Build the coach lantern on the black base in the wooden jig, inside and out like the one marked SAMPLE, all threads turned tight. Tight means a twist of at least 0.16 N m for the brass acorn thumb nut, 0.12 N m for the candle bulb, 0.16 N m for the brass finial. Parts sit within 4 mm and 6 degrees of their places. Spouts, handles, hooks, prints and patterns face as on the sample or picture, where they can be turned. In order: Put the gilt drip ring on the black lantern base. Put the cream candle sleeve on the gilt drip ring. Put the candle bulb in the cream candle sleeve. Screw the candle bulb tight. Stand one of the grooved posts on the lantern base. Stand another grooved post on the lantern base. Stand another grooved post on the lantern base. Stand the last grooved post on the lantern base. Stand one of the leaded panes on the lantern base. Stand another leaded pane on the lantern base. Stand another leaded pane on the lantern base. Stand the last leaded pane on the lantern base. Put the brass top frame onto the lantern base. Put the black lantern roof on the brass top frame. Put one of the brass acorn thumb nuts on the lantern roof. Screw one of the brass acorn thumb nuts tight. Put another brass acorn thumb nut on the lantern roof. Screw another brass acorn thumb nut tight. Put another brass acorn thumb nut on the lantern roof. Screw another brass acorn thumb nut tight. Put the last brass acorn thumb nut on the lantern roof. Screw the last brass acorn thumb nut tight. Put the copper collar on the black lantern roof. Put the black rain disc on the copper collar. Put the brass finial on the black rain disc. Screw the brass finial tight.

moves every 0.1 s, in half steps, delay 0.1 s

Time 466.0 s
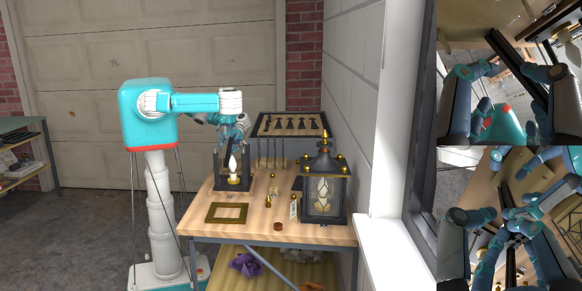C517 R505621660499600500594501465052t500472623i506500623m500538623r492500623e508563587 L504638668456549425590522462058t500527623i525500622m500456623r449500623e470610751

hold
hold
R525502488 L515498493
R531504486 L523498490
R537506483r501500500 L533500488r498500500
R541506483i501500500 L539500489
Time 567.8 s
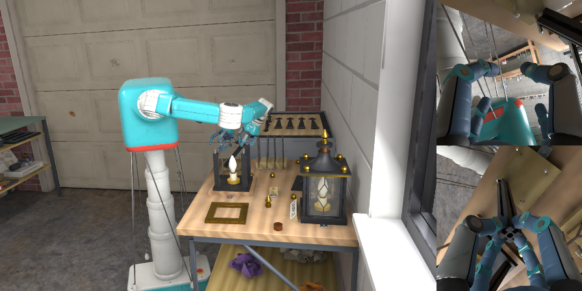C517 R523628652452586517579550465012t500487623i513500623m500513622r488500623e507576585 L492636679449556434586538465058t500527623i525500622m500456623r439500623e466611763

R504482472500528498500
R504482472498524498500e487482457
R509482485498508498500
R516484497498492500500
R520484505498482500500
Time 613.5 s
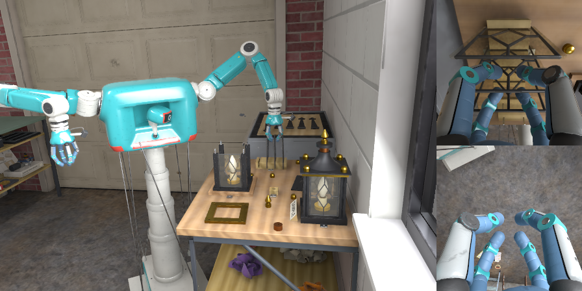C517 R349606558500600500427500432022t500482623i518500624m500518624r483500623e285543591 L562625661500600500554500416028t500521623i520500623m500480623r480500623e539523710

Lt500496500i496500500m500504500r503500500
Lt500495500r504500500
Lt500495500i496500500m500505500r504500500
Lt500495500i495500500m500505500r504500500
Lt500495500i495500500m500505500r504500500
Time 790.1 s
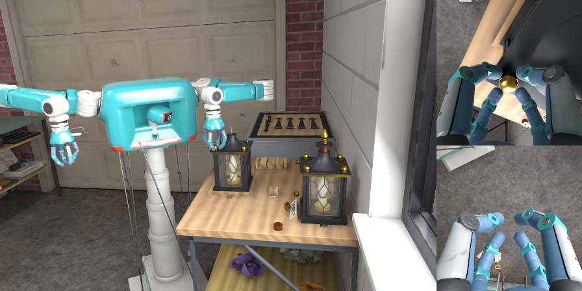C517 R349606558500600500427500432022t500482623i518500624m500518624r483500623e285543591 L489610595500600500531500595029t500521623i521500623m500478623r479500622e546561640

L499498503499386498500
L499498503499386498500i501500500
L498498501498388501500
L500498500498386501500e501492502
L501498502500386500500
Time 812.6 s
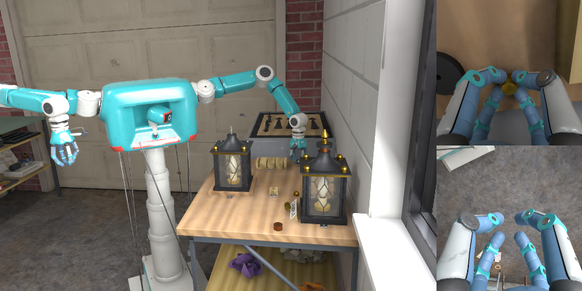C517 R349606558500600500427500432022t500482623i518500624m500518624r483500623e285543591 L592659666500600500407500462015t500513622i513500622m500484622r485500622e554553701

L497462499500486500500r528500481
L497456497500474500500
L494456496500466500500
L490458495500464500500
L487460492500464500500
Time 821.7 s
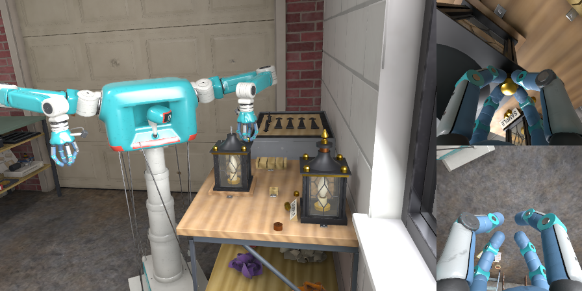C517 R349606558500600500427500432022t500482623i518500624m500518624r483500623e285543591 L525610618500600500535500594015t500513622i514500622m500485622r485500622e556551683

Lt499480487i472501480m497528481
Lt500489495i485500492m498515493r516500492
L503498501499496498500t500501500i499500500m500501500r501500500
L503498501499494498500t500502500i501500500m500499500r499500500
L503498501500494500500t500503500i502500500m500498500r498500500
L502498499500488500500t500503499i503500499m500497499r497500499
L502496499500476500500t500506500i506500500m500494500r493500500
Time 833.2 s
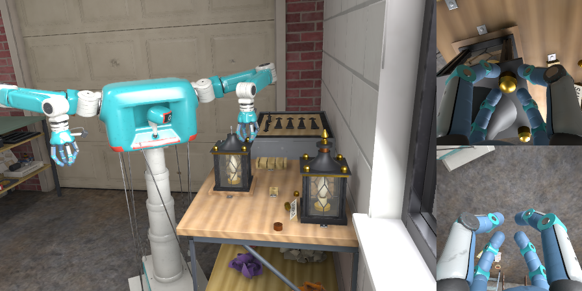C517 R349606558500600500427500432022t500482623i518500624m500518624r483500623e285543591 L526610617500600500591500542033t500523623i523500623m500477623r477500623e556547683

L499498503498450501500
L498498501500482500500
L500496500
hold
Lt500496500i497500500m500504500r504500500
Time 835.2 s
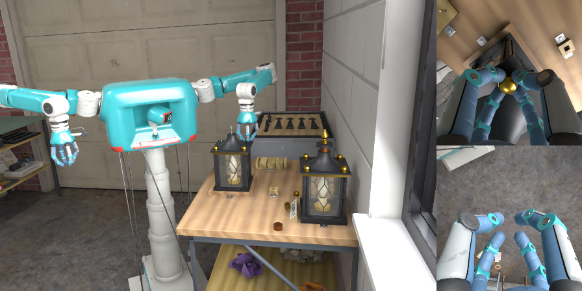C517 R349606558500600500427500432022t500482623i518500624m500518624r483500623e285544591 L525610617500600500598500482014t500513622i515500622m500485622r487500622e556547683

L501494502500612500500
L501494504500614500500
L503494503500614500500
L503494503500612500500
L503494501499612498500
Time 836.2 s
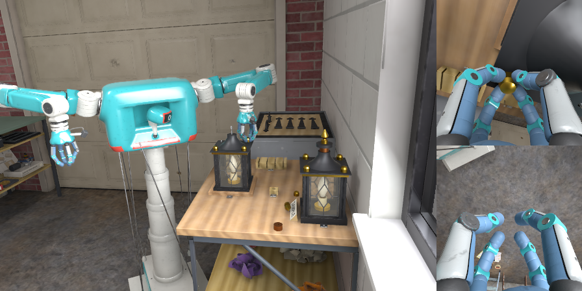C517 R349606558500600500427500432022t500482623i518500624m500518624r483500623e285543591 L525610618500600501436500423014t500513622i515500622m500485622r487500622e556549683

L504494499500614500500
L504494499500612500500
L504492499500612500500
L503492497500612500500
L503492497500614500500
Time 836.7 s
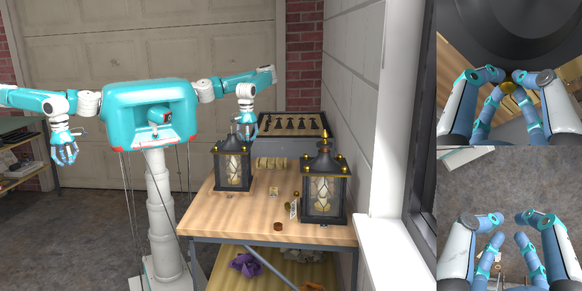C517 R349606558500600500427500432022t500482623i518500624m500518624r483500623e285543591 L525610618500600501401500516014t500513622i515500622m500485622r487500622e556550683

L503492497498614501500e498492501
L501492497498614501500
L501492497500612500500
L501492497500612500500
L499492498500612500500
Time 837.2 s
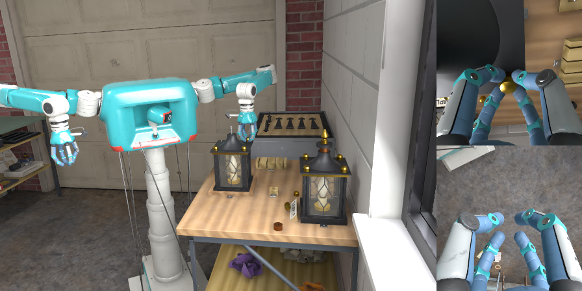C517 R349606558500600500427500432022t500482623i518500624m500518624r483500623e285543591 L525611618500600501465499594014t500513622i515500622m500486622r487500622e556549683

L499492498498606501500
L499492498500568500500
hold
L499492498499504498500
hold
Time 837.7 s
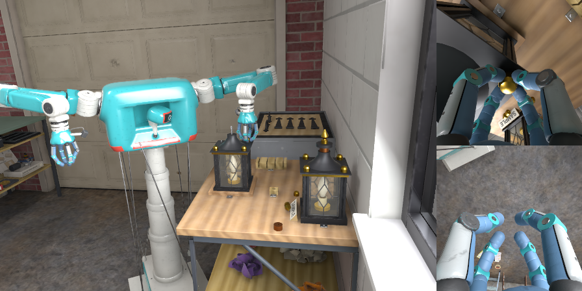C517 R349606558500600500427500432022t500482623i518500624m500518624r483500623e285543591 L526611618500600501534499594014t500513622i515500622m500486622r487500622e556550683

L500492500498500501500
hold
hold
L499492498500496500500t500479487i471500481m500530479r529500479
Lt500492496i489500495m500512494r511500494
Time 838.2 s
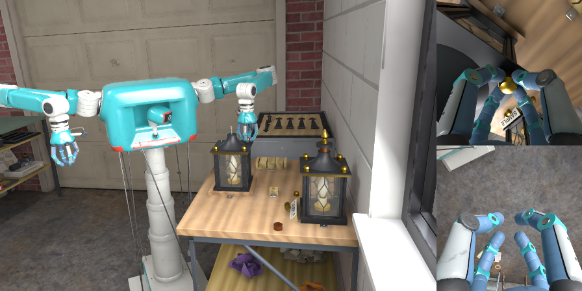C517 R349606558500600500427500432022t500482623i518500624m500518624r483500623e285543591 L526611618500600500535500594014t500513622i515500622m500485622r487500622e556550683

L500492500500494500500t500501500i501500500m500499500r499500500
L500494500499492498500t500502500i502500500m500498500r498500500
L500496500499482498500t500503499i502500499m500497499r497500499
L498496501498466501500t500503499i503500499m500497499r497500499
L498498501498434501500t500506499i506500499m500494500r492500500
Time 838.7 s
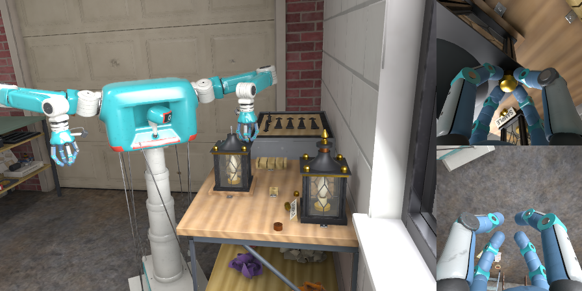C517 R349606558500600500427500432022t500482623i518500624m500518624r483500623e285543591 L526610618501600500528500596021t500517623i519500623m500483623r485500623e556550683

L499498503500404500500t500507500i506500500r493500501
L499498503500390500500t500504501i503500501m500496501e499496498
L501498502500388500500i500500501
L501498502500386500500
L499498503498386501500
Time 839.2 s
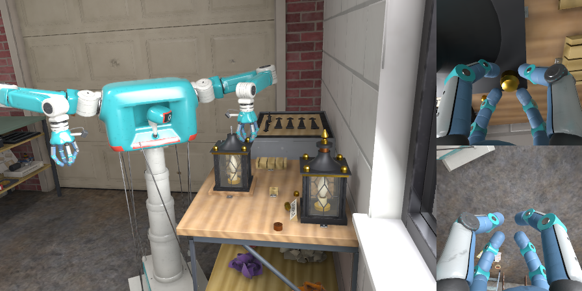C517 R349606558500600500427500432022t500482623i518500624m500518624r483500623e285543591 L526610617500600500448500585033t500524623i524500623m500477623r478500623e556550683

L498498501497386499500
L500498500499388498500e499494498
L500498500500388500500
L501496502498386501500
L499498503498386501500
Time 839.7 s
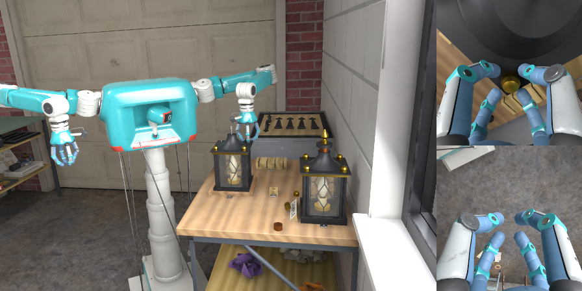C517 R349606558500600500427500432022t500482623i518500624m500518624r483500623e285543591 L526610617500600500400500497033t500523623i523500623m500477623r477500623e556549683

L499498503500388500500
L498498501500388500500
L500498500499386498500
L500498500499386498500
L501496502499388498500e498490501
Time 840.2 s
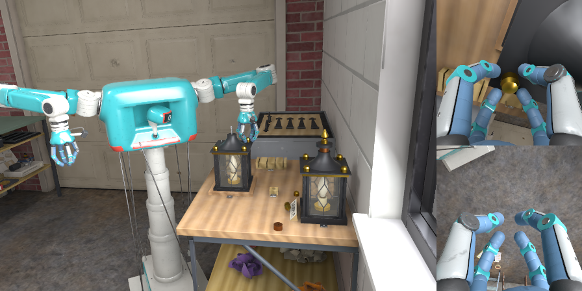C517 R349606558500600500427500432022t500482623i518500624m500518624r483500623e285543591 L526610618500600500452500412033t500523623i523500623m500477623r477500623e556549683

L501496502498388501500
L498496501498386501500
L498498501500386500500
L500500500499386498500
L501498502499388498500
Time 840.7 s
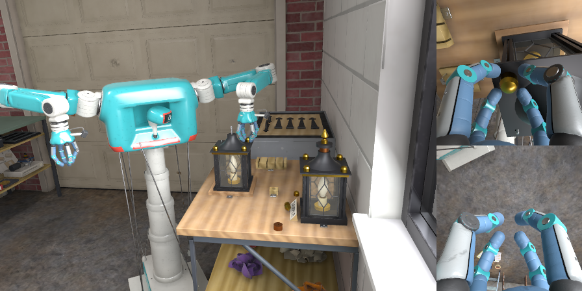C517 R349606558500600500427500432022t500482623i518500624m500518624r483500623e285544591 L525610618500600500552500414033t500523623i523500623m500477623r477500623e556548683

L499498503500388500500
L499498503500386500500
L500498500500386500500
L500496500497388499500e498490501
L500498500497388499500
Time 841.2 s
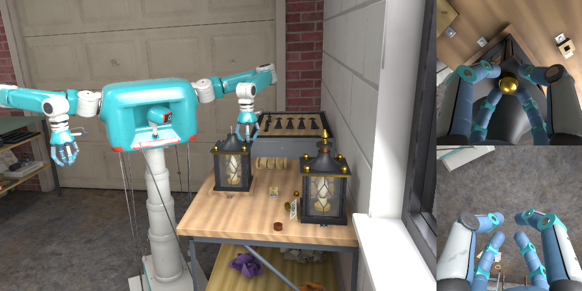C517 R349606558500600500427500432022t500482623i518500624m500518624r483500623e285544591 L526610618500600500600500502033t500523623i523500623m500477623r477500623e556548683

L499498503500398500500
L499498503500414500500
L500496500500448500500
L500498500500480500500
hold
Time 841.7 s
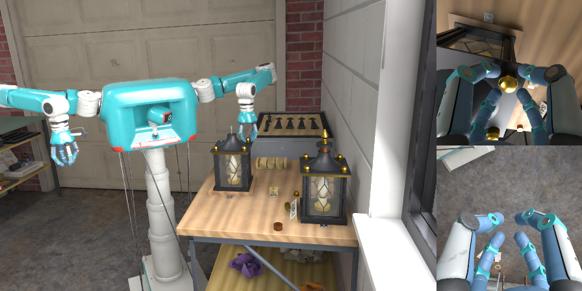C517 R349606558500600500427500432022t500482623i518500624m500518624r483500623e285544591 L526610618500600500568500574033t500523623i523500623m500477623r477500623e556547683

hold
L499498503500502500500t500495500i496500500m500504500r504500500
L499496503500504500500t500494500i495500500m500505500
L500496500500504500500t500494500m500505500r505500500
L500498500500504500500t500494500i495500500m500505500r505500500
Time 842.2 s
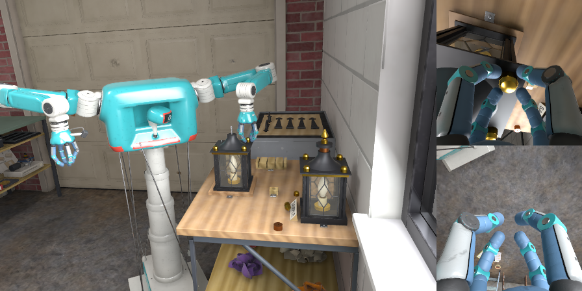C517 R349606558500600500427500432022t500482623i518500624m500518624r483500623e285544591 L525610618500600500567500574027t500520623i521500623m500479623r480500623e556547683

L500498500500504500500t500494500i495500500m500505500r505500500
L501498502500504500500t500496500i500500499m500505500r505500500
L500498500500504500500t500500499i501500499m500500499r505500500
L498498501500508500500t500493496i490500496m500509495r507500496
L499498503500526500500t500482490i475500487m500524486r521500487
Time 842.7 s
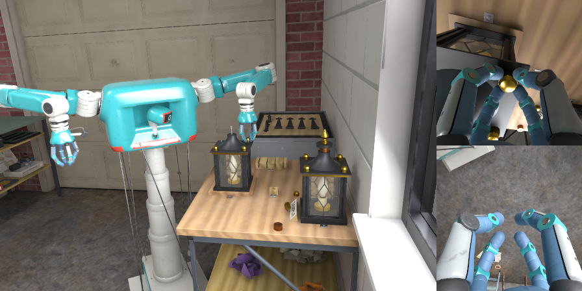C517 R349606558500600500427500432022t500482623i518500624m500518624r483500623e285544591 L526610618500600500570500572020t500516624i519500623m500483624r485500624e556547683

L499498503500550500500t500476486i468500480m500531480r528500480
L500496500500578500500
L500496500500600500500m500530480r528500480
L501496502500610500500t500478486m500530479
L501496502500614500500i470500479m500531478r528500479
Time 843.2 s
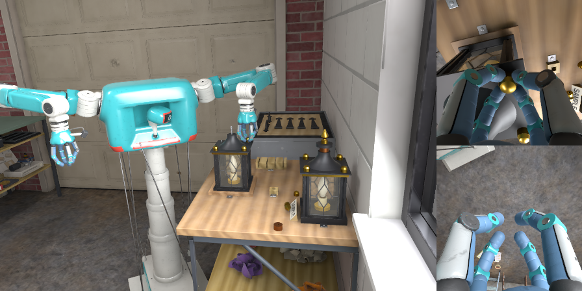C517 R349606558500600500427500432022t500482623i518500624m500518624r483500623e285544591 L526610617500600500597500524015t500513623i516500622m500485623r487500622e556548683

L501496502500614500500t500477485i469500479r529500478
L501496502502612499500t500475482i466500475m500535473r532500474e500494500
L501494502502612499500t500472479i464500471m500537469r535500470
L503494501500614500500
L503494501500614500500
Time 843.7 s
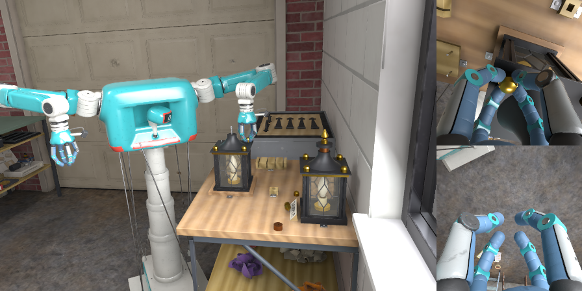C517 R349606558500600500427500432022t500482623i518500624m500518624r483500623e285543591 L525610617500600500570500429015t500513623i515500622m500485622r487500622e556548683

L503494501500612500500
L503494501502612499500
L504494501500612500500
L504494501500614500500
L504494501500614500500
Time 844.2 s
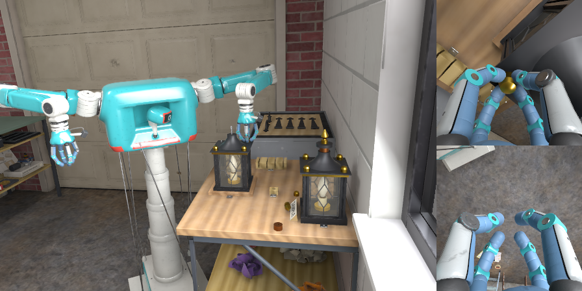C517 R349606558500600500427500432022t500482623i518500624m500518624r483500623e285543591 L525611618500600500473500404015t500513623i515500622m500485622r487500622e556549683

L504494501500612500500e498494501
L504494499500612500500
L504494499500612500500
L504494499500614500500
L504494499500612500500
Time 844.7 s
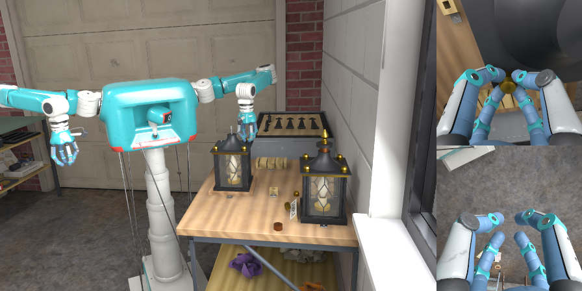C517 R349606558500600500427500432022t500482623i518500624m500518624r483500623e285544591 L525611618500600500403500475015t500513623i515500622m500485622r487500622e556549683

L503494497500614500500
L503494497500614500500
L503494497500612500500
L501494497500612500500e500494500
L501494497500614500500
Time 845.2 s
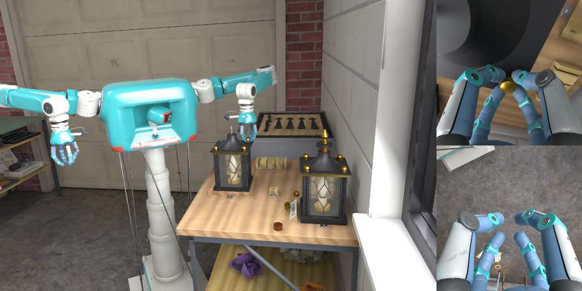C517 R349606559500600500427500432022t500482623i518500624m500518624r483500623e285544591 L525611618500600501429499571015t500513623i515500622m500485622r487500622e556550683

L501494497498614501500
L501494497498608501500
L499494498500590500500
L499494498500566500500
L499492498500536500500
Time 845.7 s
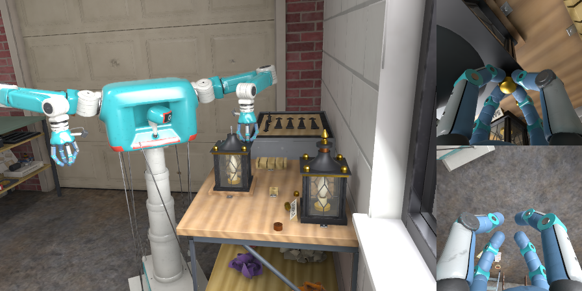C517 R349606558500600500427500432022t500482623i518500624m500518624r483500623e285543591 L526611618500600500519500598015t500513623i515500622m500485622r487500622e556550683

hold
hold
Lt500478486i471500480m500530479r529500479
L500494500499496498500t500492496i489500495m500512495r511500494
L500494500499494498500t500501500i501500500m500499500r499500500
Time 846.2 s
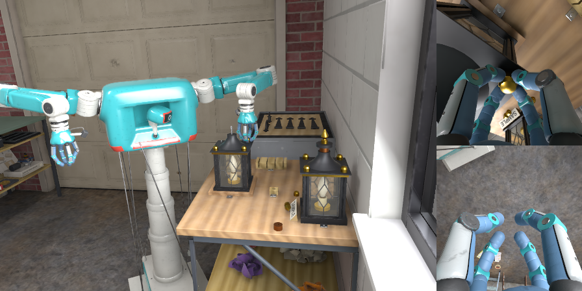C517 R349606558500600500427500432022t500482623i518500624m500518624r483500623e285543591 L526611618500600500535500594015t500513623i515500622m500485622r487500622e556550683

L500494500500492500500t500502500i502500500m500498500r498500500
L500496500500482500500t500503499i502500499m500497499r497500499
L500498500500466500500t500503499i503500499m500497499r497500499
L498500501498434501500t500507500i506500500m500494500r493500501
L498500501498404501500t500506500i506500500m500495501
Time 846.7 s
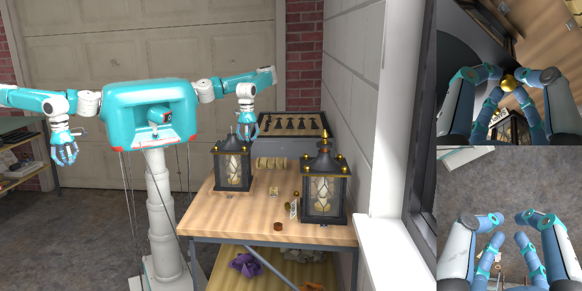C517 R349606558500600500427500432022t500482623i518500624m500518624r483500623e285543591 L526610617500600500514500599024t500518623i520500623m500481622r483500622e556550683

L499498503500390500500t500504500i503500501r495500501
L499498503500388500500t500501500e499494498
L501498502500388500500i499500500
L501498502499386498500
L499498503499386498500
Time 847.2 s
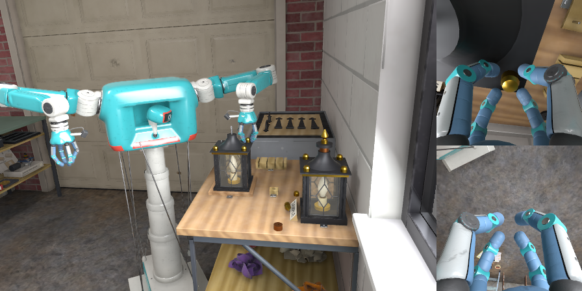C517 R349606558500600500427500432022t500482623i518500624m500518624r483500623e285543591 L526610618500600500424500565033t500523623i524500623m500477623r477500623e556550683

L498496501498388501500
L500498500498388501500
L501498502499386498500e498492501
L501498502499386498500
L498496501498388501500
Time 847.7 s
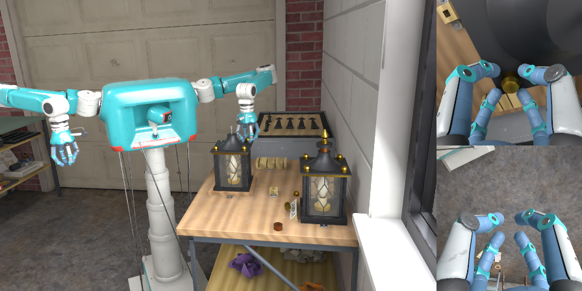C517 R349606558500600500427500431022t500482623i518500624m500518624r483500623e285543591 L526611618501600500406501467033t500523623i523500623m500477623r477500623e556549683

L498496501498386501500
L501498502499386498500
L500498500499386498500
L500498500500386500500
L500498500498388501500
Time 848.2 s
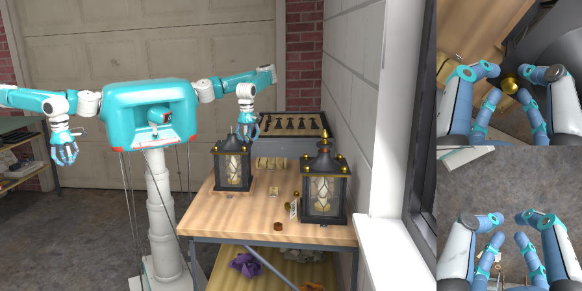C517 R349606558500600500427500432022t500482623i518500624m500518624r483500623e285544591 L526610617500600500481500402033t500523623i523500623m500477623r477500623e556549683

L499498503497388499500
L499498503499388498500e500492500
L499496503500386500500
L500496500500386500500
L500498500500386500500
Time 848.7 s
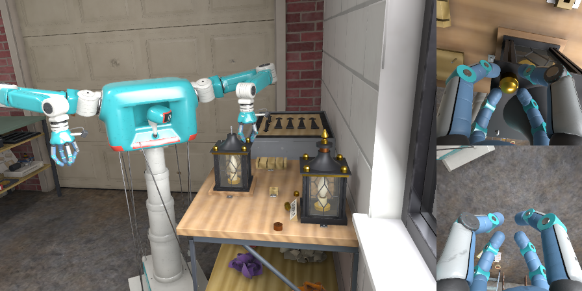C517 R349606558500600500427500432022t500482623i518500624m500518624r483500623e285543591 L525610618500600500575500434033t500523623i523500623m500477623r477500623e556548683

L500498500500386500500
L499498503497388499500
L499498503499388498500
L501498502500388500500
L500498500500398500500e499496498
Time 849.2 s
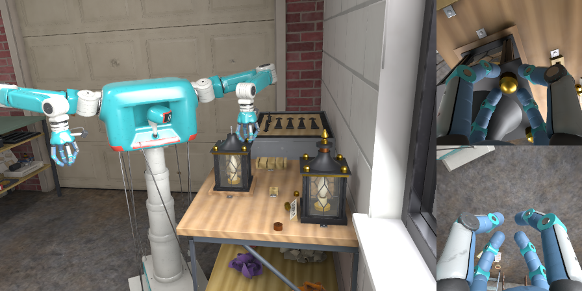C517 R349606558500600500427500432022t500482623i518500624m500518624r483500623e285543591 L525610618500600500595500532033t500523623i523500623m500477623r477500623e556548683

L500498500498414501500
L498496501498448501500
L499496503500482500500
hold
L500498500
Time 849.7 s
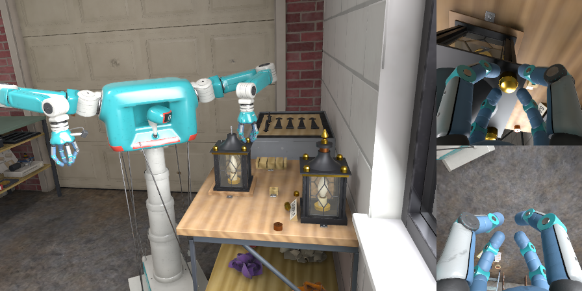C517 R349606558500600500427500432022t500482623i518500624m500518624r483500623e285543591 L526610618500600500567500574033t500523623i523500623m500477623r477500623e556548683

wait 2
Lt500495500i495500500m500505500r505500500
L500498500500504500500
Lt500495500m500505500r505500500
L499498503500504500500t500495500i495500500m500506500r505500500
L499498503500504500500t500495500i495500500m500505500r505500500
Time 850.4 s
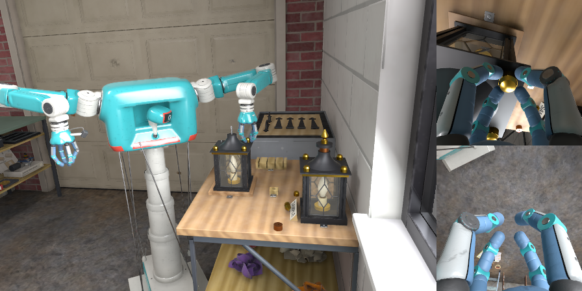C517 R349606558500600500427500432022t500482623i518500624m500518624r483500623e285543591 L526610617500600500568500573023t500518623i519500623m500482623r482500623e556548683

L501498502500504500500t500495500i495500500m500506500r505500500
L500498500500504500500t500500499i500500499m500501500r506500500
L500498500500510500500t500493496i490500495m500511494r509500495
L500498500500542500500t500482489i474500484m500526483r524500484
L501498502500578500500t500478486i469500479m500531478r528500479
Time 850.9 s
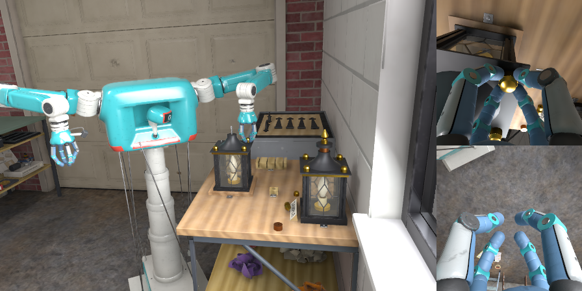C517 R349606558500600500427500432022t500482623i518500624m500518624r483500623e285543591 L526610617500600500575500567018t500516623i517500623m500485624r486500623e556548683

L499496503500602500500t500479487i470500480
L501496502500610500500t500480488i471500481m500529480r526500481
L501496502500612500500t500478486i468500477m500532476r530500477e498494501
L501494502500612500500t500479487i470500479m500531478r528500479
L501494502500614500500t500477485i467500476m500534474r531500476
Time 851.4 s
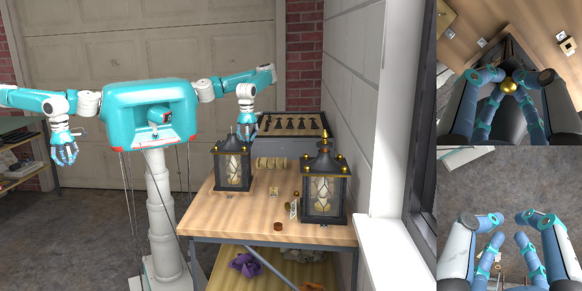C517 R349606558500600500427500432022t500482623i518500624m500518624r483500623e285543591 L525611617500600500598500478015t500514622i515500622m500485623r487500622e556548683

L503496501500614500500t500475482i465500472m500536470r534500471
L503494501500612500500t500474481i463500470m500538468r535500469
L503494501500612500500
L503494501500614500500i464500470
L503494501500614500500
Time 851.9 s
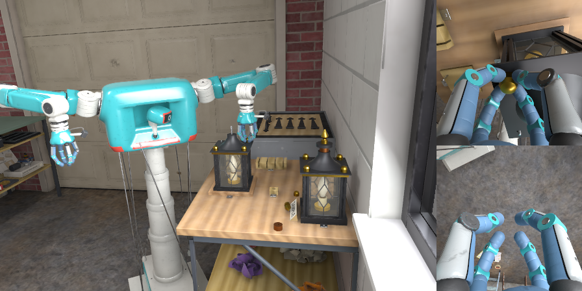C517 R349606558500600500427500432022t500482623i518500624m500518624r483500623e285544591 L525611618500600500530500405015t500514622i515500622m500486623r487500622e556549683

L503494501500612500500
L504494501500612500500e498492501
L504494501500612500500
L504494499500614500500
L504494499500614500500
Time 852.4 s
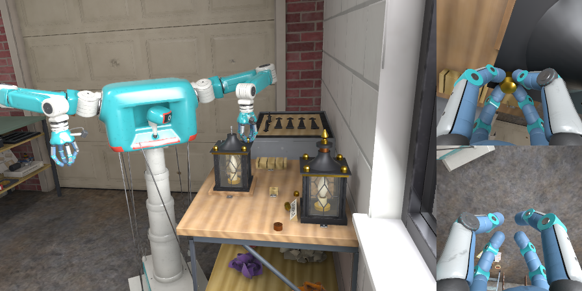C517 R349606558500600500427500432022t500482623i518500624m500518624r483500623e285544591 L525611618500600501433500426015t500514622i515500622m500486623r487500622e556549683

L504494499500612500500
L504494499500612500500
L504494499498614501500
L504494499498614501500
L501494497500614500500
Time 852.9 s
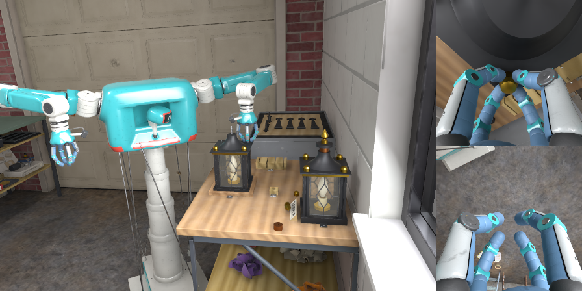C517 R349606558500600500427500432022t500482623i518500624m500518624r483500623e285544591 L525611618500600500402500521015t500514622i515500622m500486623r487500622e556550683

L501494497500614500500
L501494497500614500500e499494498
L501494497500610500500
L499494496500598500500
L495494498500562500500t500474482i461500469m501537468r531500473
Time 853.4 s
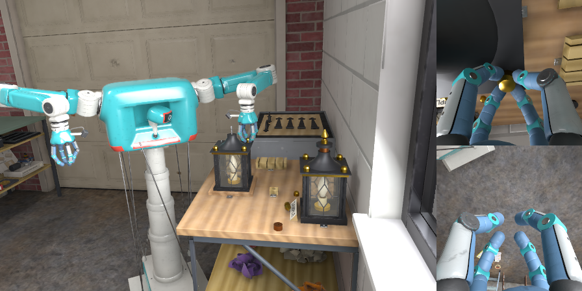C517 R349606558500600500427500432022t500482623i518500624m500518624r483500623e285543591 L526611618500600500465500594014t500514622i517500623m500486623r489500621e556549683

hold
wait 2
Lt500486492i478500487m501522487r519500488
Lt500499500i499500500m500501500r501500500
Lt500501500i501500500m500499500r499500500
Lt500502500i503500500m500498500r498500500
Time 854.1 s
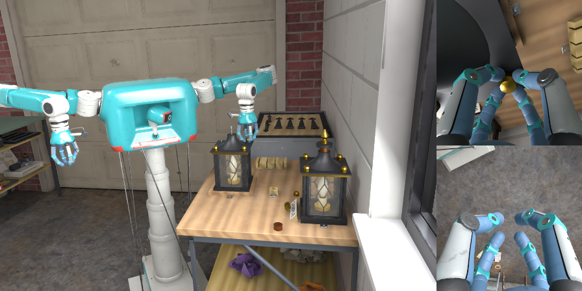C517 R349606558500600500427500432022t500482623i518500624m500518624r483500623e285543591 L526611618500600500481500598016t500515623i517500623m500485623r487500622e556550683

Lt500503499i503500499m500497499r498500499
L500496500t500505499i506500499m500493499r494500499
Lt500506500i504500500m500493500r492500500
Lt500504501
Lr496500501
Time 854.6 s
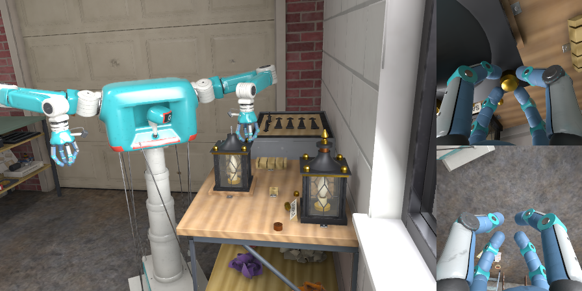C517 R349606558500600500427500432022t500482623i518500624m500518624r483500623e285543591 L526610617500600500482500598028t500521622i522500622m500479623r481500622e556550683

Lm500499500
L499490503
L499474503
L500464500
L500464500
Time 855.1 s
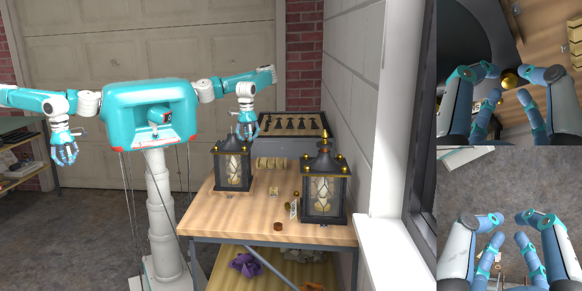C517 R349606558500600500427500432022t500482623i518500624m500518624r483500623e285543591 L525608618500600500482500598033t500523623i523500623m500477623r477500623e556549683

L500472500
hold
hold
hold
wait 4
B500500502
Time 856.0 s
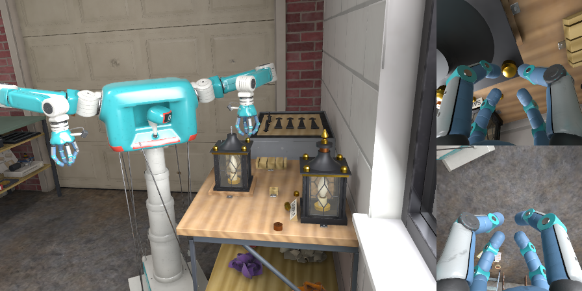C517 R349606558500600500427500432022t500482623i518500624m500518624r483500623e285543591 L526603617500600500482500598033t500523623i523500623m500477623r477500623e556547683

B500500507
B500500515
B500500524
L499498504 B500501532
R501496502 B501502538
